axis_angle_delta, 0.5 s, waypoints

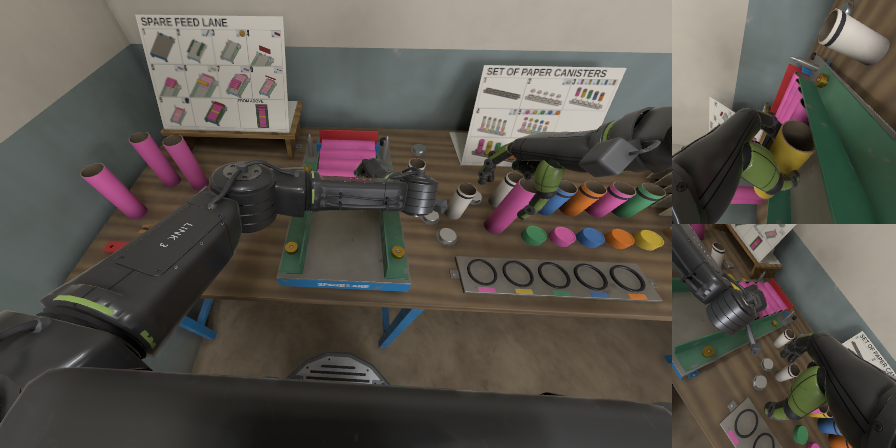R 392 -270 293, 0 0 -100, 91 41 0, 70, tips 15 4 124, 24 89 125, 6 90 125, -10 40 66, -21 39 59. L 549 -43 125, 22 52 -82, -97 2 -24, 47, tips 14 -15 124, 24 -77 126, 7 -78 126, -10 -43 56, -22 -42 51. Base. Head 3 55. Camera 95 0 607, 57 3 -82, 5 -100 0

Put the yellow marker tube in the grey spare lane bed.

right position: 0.0 0.0 0.0; gripper: 7.1; thumb: 0.0 0.0 0.0; index: 0.0 0.1 0.0; middle: 0.0 0.0 0.0; ring: 0.0 0.0 0.0; little: 0.0 0.0 0.0
left position: -0.1 0.0 -1.3; gripper: 3.3; thumb: 0.2 -1.7 -0.3; index: -0.1 1.0 -0.2; middle: 0.0 0.9 -0.2; ring: 0.0 0.0 0.0; little: 0.0 0.0 0.0
base: 0.0 0.0 0.0
